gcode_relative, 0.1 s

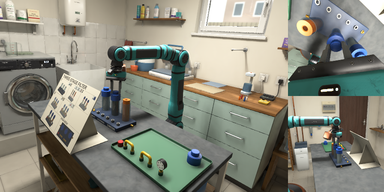R 555 326 1040, 0 0 -100, 99 -15 0, 34. Base. Camera 528 1410 1378, -13 -94 -31, -99 11 7

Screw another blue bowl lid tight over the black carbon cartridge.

G91 G1 X0.0 Y0.1 Z0.0 A-0.5 B0.1 C-10.1 S0.0
